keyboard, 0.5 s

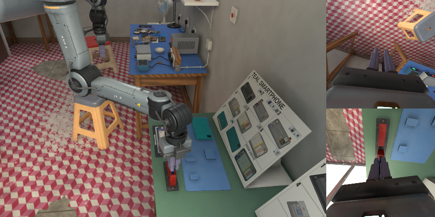R 52 621 542, 0 100 0, 93 0 36, 7. L -325 530 1260, 0 100 -1, -31 1 95, 15. Base. Camera 721, 2 58 82, 100 -3 0

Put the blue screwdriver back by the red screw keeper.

R> d1 f7 s1 x7
